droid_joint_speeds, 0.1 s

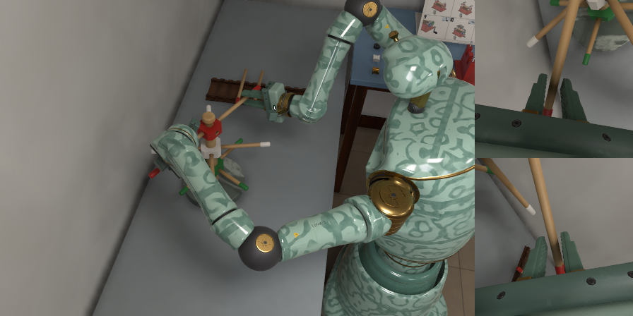R joints 150 -7 -132 116 -160 92 26, 588 -2 270, 97 -4 -25, 25 -6 97, 22. L joints 111 54 -77 82 -114 91 -104, 664 314 271, 44 -28 -85, -84 20 -50, 21. Torso joints 197. Base. Camera 136 915 1232, 30 -56 -77, -89 -46 -1

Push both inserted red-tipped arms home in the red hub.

[0.09, 0.18, -0.11, 0.27, -0.04, 0.12, 0.09, 0.80, 0.11, -0.01, -0.12, -0.25, -0.12, 0.10, -0.25, 0.81, 0.000, 0.000, 0.000, 0.00]
